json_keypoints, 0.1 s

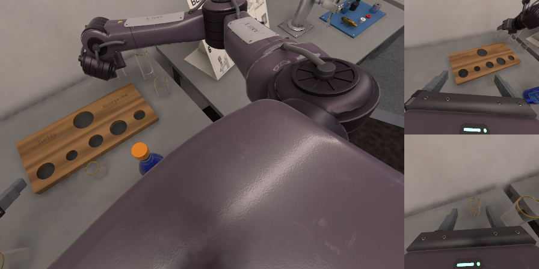R 686 -232 117, 69 -35 -64, -45 -89 0, 66. L 465 190 218, 64 -47 -61, -59 -80 0, 110. Base. Head -50 64. Camera 96 -46 611, 28 -33 -90, -76 -65 0
{"right": {"points": [603.5, -190.3, 193.1, 705.5, -193.6, 116.6, 666.2, -270.6, 116.5]}, "left": {"points": [388.3, 246.6, 291.3, 425.9, 138.1, 217.7, 503.2, 242.6, 217.7]}, "base": [0.0, 0.0, 0.000], "head": [-0.866, 1.118]}

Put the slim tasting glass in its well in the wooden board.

{"right": {"points": [605.6, -194.5, 194.8, 706.7, -202.4, 117.5, 664.1, -277.6, 117.8]}, "base": [0.0, 0.1, 0.000]}
